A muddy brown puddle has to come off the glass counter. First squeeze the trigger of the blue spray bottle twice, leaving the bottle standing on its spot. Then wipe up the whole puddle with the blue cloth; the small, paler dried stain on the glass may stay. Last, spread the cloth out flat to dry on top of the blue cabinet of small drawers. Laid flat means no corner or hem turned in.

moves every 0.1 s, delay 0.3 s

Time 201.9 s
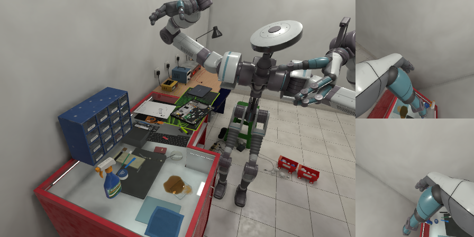C534 R491535509473531409406512532119t521486652i530630654m506630655e492578635 L594567407407535509497468595119t521513652i530370654m506370654e731614418

hold
L489504497501502500500
L471510491503506500500
L453517486505510500500
L443520483506513501500
L438523483507514502500e456518485
L436526484507513503500
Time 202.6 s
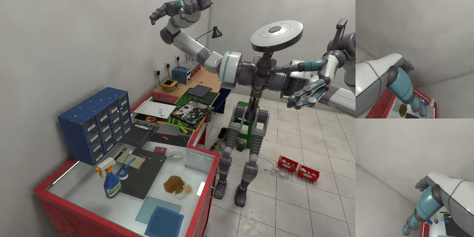C534 R492535509473530409406512532119t521486652i530630654m506630655e492578635 L587569405407535515502466594119t521514652i530370654m506370654e727615416

L436528486506512503500
L436531487505511503500
L435532488505509504500
L436534490505508504500
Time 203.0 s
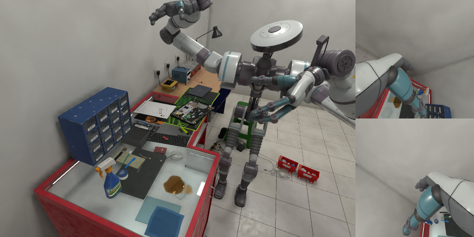C534 R492535509473531409406512532119t521486652i530630654m506630655e492578635 L562578400411531535520457588119t521514652i530370654m506370654e709621410

L437537492504507504500e452523499
L439538493503506504500e454523502
L440539495503505504500e454525505
L440540497503505504500e453524507
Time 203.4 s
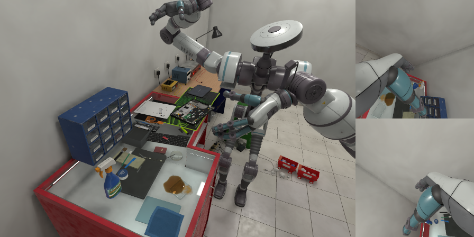C534 R491535509473531409406512532119t521486652i530630654m506630655e492578635 L537591396416524549534452581119t521514652i530370654m506370654e687631407

L441544498502504504500e455524509
L442545499501503504500e456523511
L444546501500501504500
L445546503500501504500
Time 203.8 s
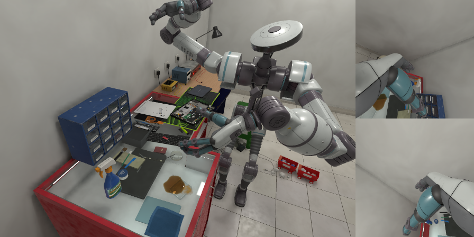C534 R492535509473531409406512532119t521486652i530630654m506630655e492578635 L513606395420518558544451575119t521514652i530370654m506370654e668640409

L446548504499500503500
L447549506499500503500
L448550507498499503500e460518520
L449551509497498503500e461517522
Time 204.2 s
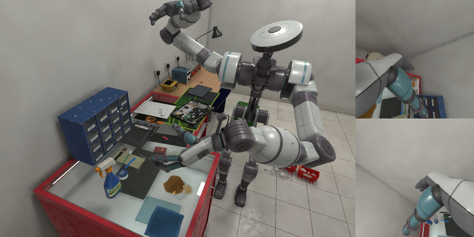C534 R492535509473531409406512532119t521486652i530630654m506630655e492578635 L491624396422513561549453573119t521514652i530370654m506370654e650649414

L451550510495498503500e462514523
L452552513494498502500e465505519
L454550513493497502500e470491513
L456548513492496503500e472482510
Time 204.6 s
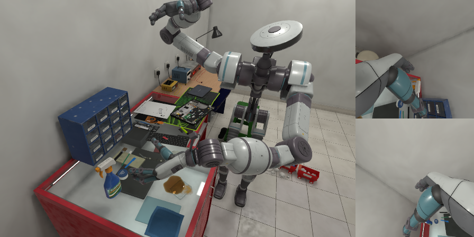C534 R491535509473531409406512532119t521486652i530630654m506630655e492578635 L470644399421512561551457575119t521514652i530370654m506370654e633657423

L461543513492495503500e471480511
L466540512492496502500e470484514
L476527508494497501500e476489512
L488514502e487494507
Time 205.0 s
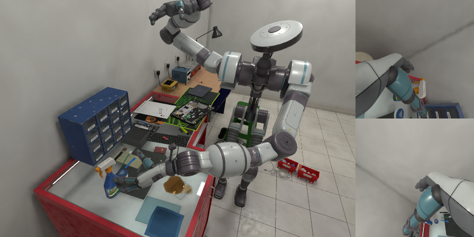C534 R491535509473531409406512532119t521486652i530630654m506630655e492577635 L451664405419514557551467580119t521514652i530370654m506370654e620656430

Le497495501
L501499499499499499500
R501500500
L500500500
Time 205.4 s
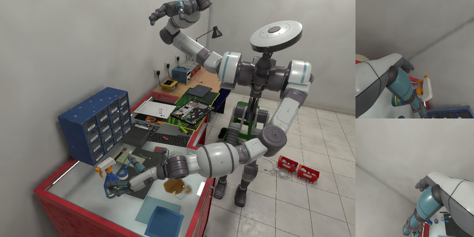C534 R491535509473531409406512532119t521486652i530630654m506630655e492578635 L443673408417517554549473583119t521514652i530370654m506370654e611652434

hold
L499500500
hold
L500499499
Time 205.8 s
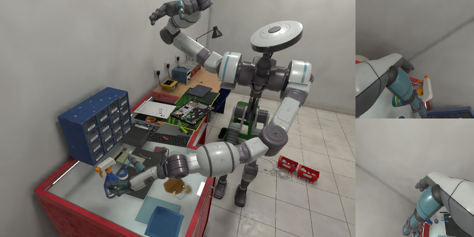C534 R492535509473531409406512532119t521486652i530630654m506630655e492578635 L443673408417518553548473584119t521514652i530370654m506370654e611650434

L500499499
hold
hold
L493501503t500498501i500502501m500502500
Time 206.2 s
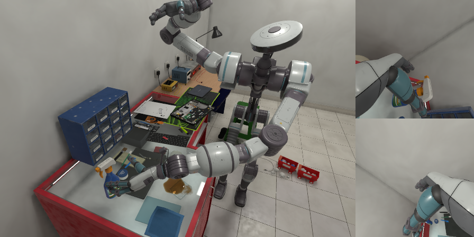C534 R492535509473531409406512532119t521486652i530630654m506630655e492578635 L443673408417518553548473584119t521514652i530370654m506370654e611650434

L485502507t500495501i500503501e482500515
L477503512501501500500t500483504i500511503m500506501e472500523
L475504511t500499500i500503500m500502500e469499527
L476506512t499500500i500503500m500505500e470499527
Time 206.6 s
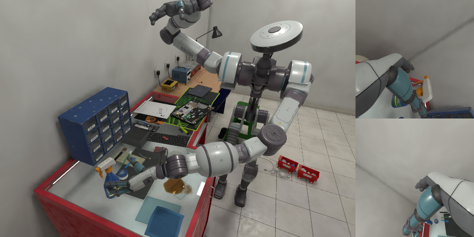C534 R492535509473531409406512532119t521486652i530630654m506630655e492578635 L442673408417518553548473583119t521512652i530372654m506371654e610651435

L480504510t500501499i500500499e474496524
L483504510i500503500m500504500e477494521
L485503510t500496500i500504500m500505500e479492520
L486502511500500500500t500497500i500503500m500505500e482487516
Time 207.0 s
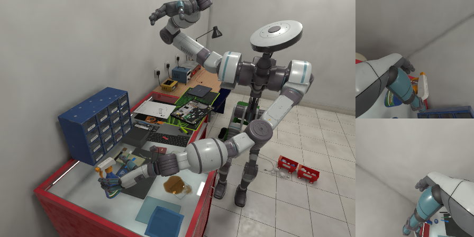C534 R491535509473531409406512532119t521486652i530630654m506630655e492578635 L432675413418517554549472583110t521507654i530377655m506375655e599651445

L490501507t500496500i500504500m500505500e486483510
L495501502499499500500t500494500i500506500m500507500e492487504
Lt500491500i500509500m500509500e497493500
Lt500491500i500510500m500511500
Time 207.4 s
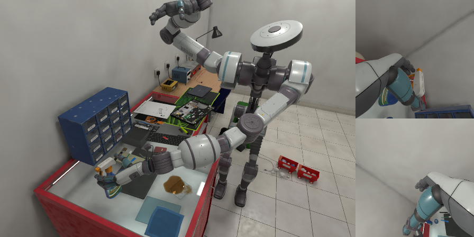C534 R491535509473531409406512532119t521486652i530630654m506630655e492578635 L427676418418517555549472582100t521502654i530382655m506381655e590648453

Lt500491500i500510500m500499500
L499500501t500503500i500510500m500497500
L499500501501500500500t500494500i500503500m500504500
L500500501t501478499i500511499m500512499
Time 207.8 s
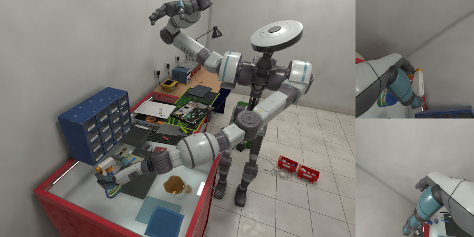C534 R492535509473531409406512532119t521486652i530630654m506630655e492578635 L426676417417517554549473583083t522494654i530392655m506389655e588644454

L501500501501500499500t502460495i500519498m500516498
L501500501501500499500t502460494i499522497m500516498
L501499501501500499500t502459492i499527495m501518497
L501499502t501460491i500531494m501517497
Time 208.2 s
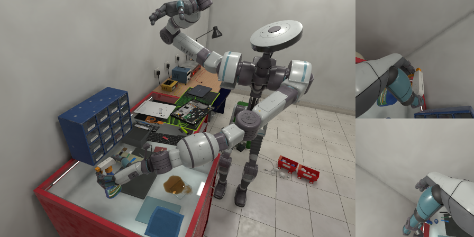C534 R491535509473531409406512532119t521486652i530630654m506630655e492578635 L426676418417517554548472583077t522491654i530397655m506389655e588644454

L501500502501500499500
L501500501t502460491m501516498
L501500500
hold
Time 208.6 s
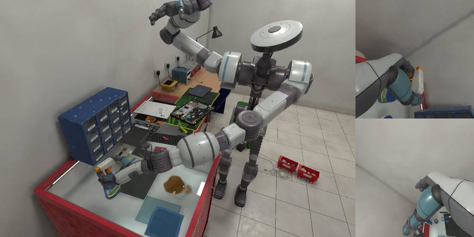C534 R491535509473531409406512532119t521486652i530630654m506630655e492578635 L426676419418517554548470583068t522486654i530398654m505395654e589643452

Lt503461492i498527495m501514498
Lt503464493i498526496m501513498
Lt503466494i498524496
Lt503467495m500512499
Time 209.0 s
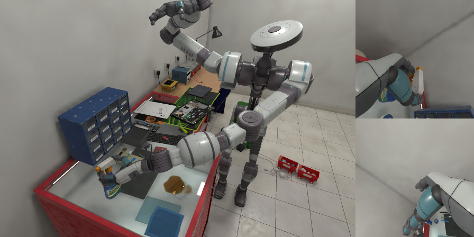C534 R492535509473531409406512532119t521486652i530630654m506630655e492578635 L426676419418517554548469582068t521486653i531399654m506396654e590643452

L500500501t502468495i499523497
hold
Lm501512498
hold
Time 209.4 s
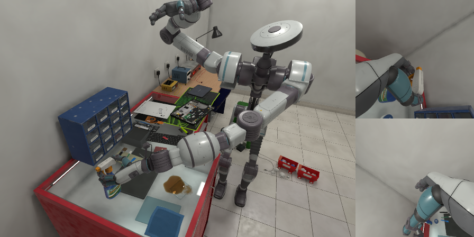C534 R492535509473531409406512532119t521486652i530630654m506630655e492578635 L426676418418517554548470582069t521487653i530399654m505395655e590643452

Lt503466494i499524496
Lt503465494i499525496m501513498
L499500500500500501500t501480498i499514499m501507499
L498500498499500501500t500498500i500501500m500501500
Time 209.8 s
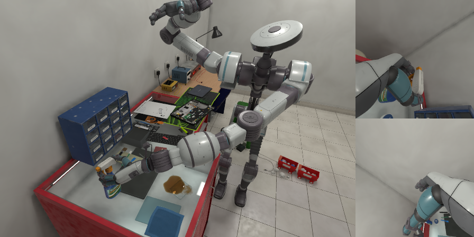C534 R492535509473531409406512532119t521486652i530630654m506630655e492578635 L427676419418517554548470582069t521487653i530399655m505396655e590643451

L498500497498500501500t500501500i500499500m500499500
L499500497498500501500
Lt500497500i500499500m500503500
Lt500497500i500499500m500503500
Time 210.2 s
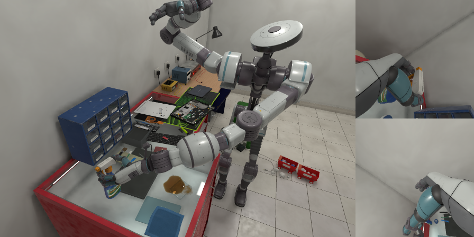C534 R492535509473531409406512532119t521486652i530630654m506630655e492578635 L426676418418517554548471583074t521490653i530398655m505392655e589643453

L500501500500500500500t500499500i500495500m500501500
Lt501502500i500493500m500497499
Lt501503500i500493500m500495499
Lm500494499
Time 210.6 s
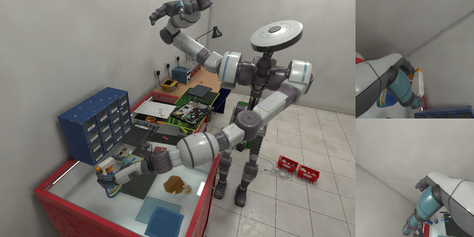C534 R492535509473531409406512532119t521486652i530630654m506630655e492578635 L426676418417517554549473583080t521494653i530396655m506389655e588644454

Lt500498500i500505500m500504500
Lt500498500i500510500m500510500
L500499501i500512500m500512500
L500500501501500500500i500504500m500511500
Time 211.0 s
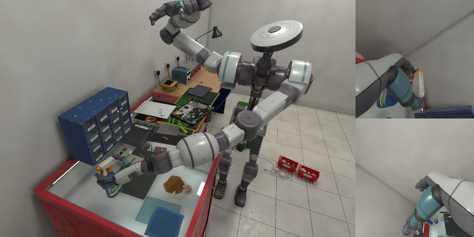C534 R492535509473531409406512532119t521486652i530630654m506630655e492578635 L426676418418517554549473583090t522497653i530389655m506384654e588644454

L500500501i500504500m500499500
L501500502501500499500t501483501i500507500m500503500
L501499502501500499500t502466499i499517498m500508499
L502499502502500499500t503454494i499525495m500515498
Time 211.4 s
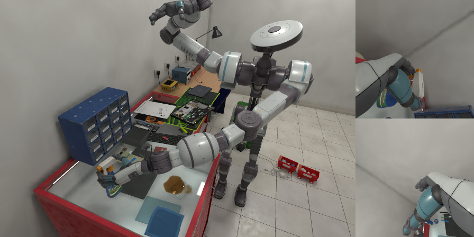C534 R491535509473531409406512532119t521486652i530630654m506630655e492578635 L426676418417517554548472583081t521498653i530400655m506393655e588644454

Li499526495m501516498
L501500500t503458493i500530494m501515498
L500500500t502459492i500531493
hold
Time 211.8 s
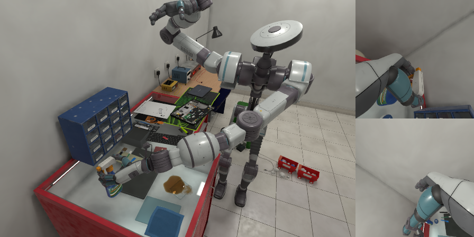C534 R492535509473531409406512532119t521486652i530630654m506630655e492578635 L426676419418517554548470582070t522489654i530401655m505397654e589644452

hold
L499499499499500500500t502467495i499525495m501510498
R497501499 L498500497498500501500t501487499i499509499m500504499
R484509493502499498500t500501500i500499500m500499500 L498500497497500501500t501500500i500499500m500499500
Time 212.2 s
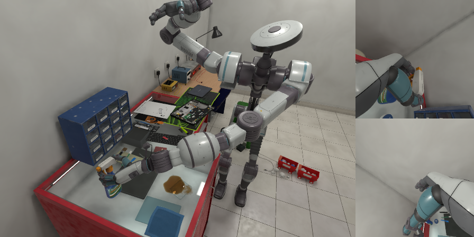C534 R492535509473531409406512532119t521486652i530630654m506630655e492578635 L426676419418517554548470582068t522489653i531401655m505398654e590643452

R468518487504497497500m500498500 L499500498
R456528480506495495500t500504501i500497501 L499500499499500501500t500499500i500499500m500501500
R451533476506493495500t500503501 Li500499500
R451538472507493495500t500503501i500497501 Lt501497500i500497500m500503499
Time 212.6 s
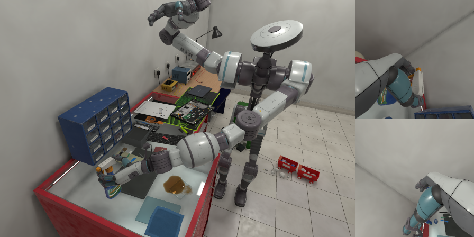C534 R488537507474533409406513531119t521487652i530629654m506630654e491579634 L426676418418517554548472583076t521493653i530400655m505393655e588644454

R454541468508493496500t500502500m500498500 Lt501500501i500492500m500499500
R459542467508493497500t500501500m500499500e478541468 Lt500503501i500489500m500495500
R465542466508493498500t500509502i500496501m500497500e487527481 Lt500498501i499495500m500498500
R469544465508492499500t500502500i500499500m500498500e494514490 L508498494t499500500i499496500m500496500
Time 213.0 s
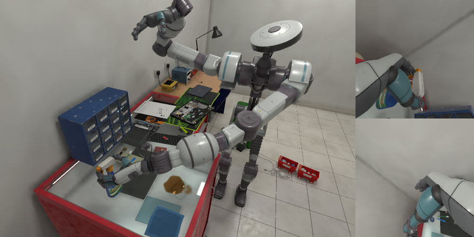C534 R469551498486542411404517523116t521490653i530626655m506628654e479596624 L426676418417517554549473583080t522496653i531398655m505392654e588645454

R471546463508492499500t500502500i500497500m500495500e494512488 L520494487t499502500i500496500m500496500
R477549458508491500500m500499500e488526472 L536492476t499507499i500492500m500493500
R480552454509490500500t500512502i500493502m500495501e485537460 L546491471t500505500i500497500m500498500
R484554452509490501500t500501500i500501499m500498500e485543453 L554491471500500500500t500504500i500496500m500496500
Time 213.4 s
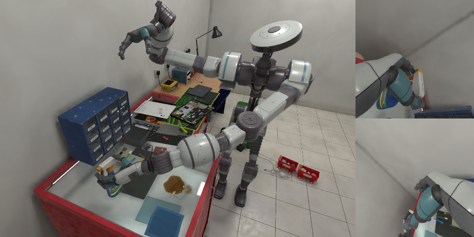C534 R455569484498553415403518514108t522496654i530623655m506626654e473607615 L427676416417517554548473583088t522497654i530389655m505388654e590645452

R487553453509490502500t500501499i500498499m500495500e488541453 L559488477500499500500t500501500
R494552454509489503500t500497498i500501498m500496499e492535456 L565488486500497500500t500504500i500494500m500494500
R499551455509489503500t500501500i500497500m500496500e495532457 L571488492500496500500t500501500i500497500m501498500
R502551454509489504500t500507501i500496501e497527459 L574487495500495500500t500503500i500496500m501497500
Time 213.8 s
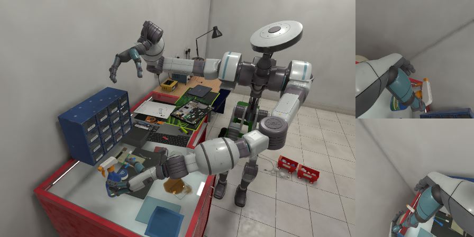C534 R448590466509563423401517502100t522500654i530619656m506621655e468621601 L445672406416517552547473584100t521504653i530383655m505383655e609638432

R505554452510488504500t500517501i500489501m500495500 L574492495500495499500e554437481
R508553452510488505500t500501500i500499500m500498500 L573493495500495499500m500498500e553447486
R511551452509488506500t500498499i500499499m500497500 L572491495500495500500i500499500m500498500e554454489
R516552453509487507500t500498499m500498500 L573492495501495500500
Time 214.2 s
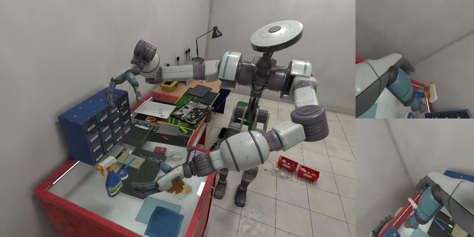C534 R448611448518573434402513488094t522502654i530616655m506617655e465634584 L473668401412517545540473588108t521507653i530378655m506378655e632614417

R519551454509486507500t500497499i500502499m500499500 L573490495501495500500t500501500
R521551455510486508500t500501500i500499500m500497500 L573491495500494499500
R523550455510485509500t500504500i500497500m500498500 L573492495500494500500
R526550455510485510500t500517500i500488501m500494500 L572491495500495500500e562479502
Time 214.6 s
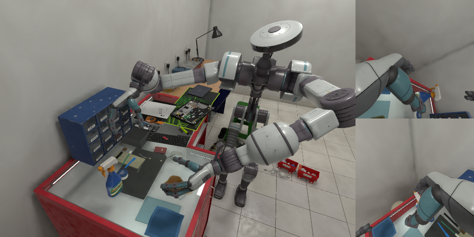C534 R453633429523583449405509471088t522505653i530613655m506613654e466644567 L502665398409517537532473591110t521507653i530376655m506376655e653594412

R529550456510484510500t500501500i500498500m500498500 L573492494500495500500i500499500m500499500e563481505
R531549457510483512500t500499500i500498500m500497500 L573490494500494500500
R532549459511482513500t500496500 L573492495500494500500
R533548460511482515500m500499500e515509460 L572491495500494500500e568490514
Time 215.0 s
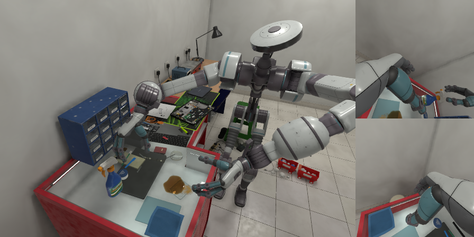C534 R462653411522592467412503452075t522513653i530607655m506610654e469652550 L531662396406517529524473593112t521508653i530376655m506376655e676583412

R533546461511481516500t500511500i500493500m500497500e516507461 L573491494500494500500t501501500m500499500e568492518
R532544464511480516500t500501500i500498500m500498500e517506463 L573491495500494500500e570494522
R531541467510480517500t500501500i500496500m500496500e518506464 L573491495500494500500i500499500e576504526
R528537470510481517500t500503500i500497500m500498500e517504467 L572492495500494500500e583517530
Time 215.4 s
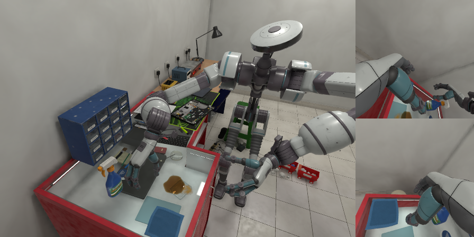C534 R474673395510599486427498432078t522510653i530608655m506608654e475657533 L559658393404517520515473595112t521509653i530375655m506376655e701577416

R526532473509482518500t500499500i500500499m500499500e516502470 L571492494501494500500e587530536
R522526477508484516500t500501500i500498500m500497500 L565493495501495500500e582535539
R519523481507486514500t500504500i500497500 L556493496500496500500e567535538
R511516487505491509500t500513499i500490500m500495499 L537495498500497500500e544525528
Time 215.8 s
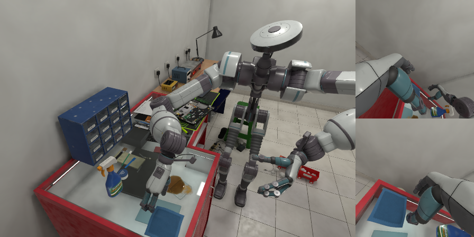C534 R485689382489599502449496414068t522515654i530603655m506605655e482659518 L588655390402517511506473596114t522509653i530374655m506375655e731578426

R504508494502496504500t500499500i500499500m500499500 L516498499e521513514
Ri500502500
Rt500493500 L498500500
Rt500497500
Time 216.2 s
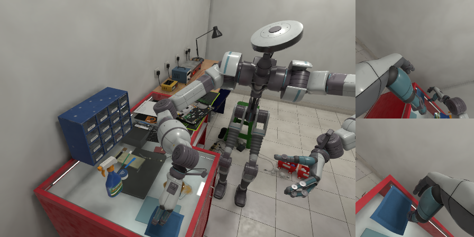C534 R491697376471595508465497407057t522522653i530597654m506601654e487659508 L607652388402517506501472596114t522509653i530374655m506375655e758590439

R501499500 L501500500
hold
R500508499500499500500
R501520498
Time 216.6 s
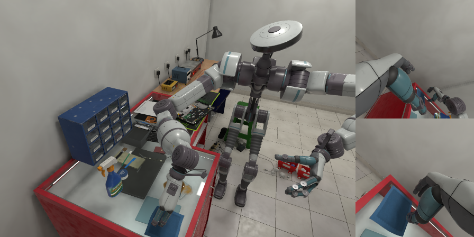C534 R491697375471596507465497406066t522515653i530601655m506602655e488659508 L607652388402517506501472596114t522509653i530374655m506375655e759591441

R502532498
R503538497
R501538497
R501533498499499500500
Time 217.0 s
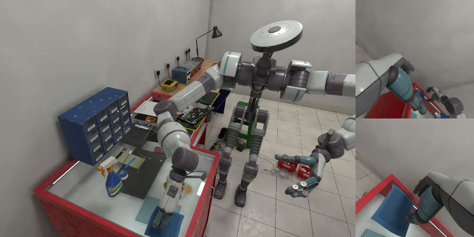C534 R491702375472596507466497406066t522515653i530601655m506602655e488661508 L607652388402517506501472596114t522509653i530374655m506375655e759591441

R500524500e502507503
R501518501
R500510500 L500499500
hold
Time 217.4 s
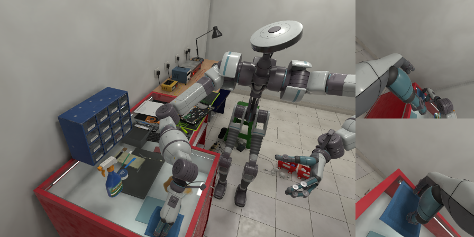C534 R491716374472596507466496406066t522515653i530601655m506602655e491667508 L607652388402517506501472596114t522509653i530374655m506375655e759591441

hold
hold
Rt503500500
R499507503
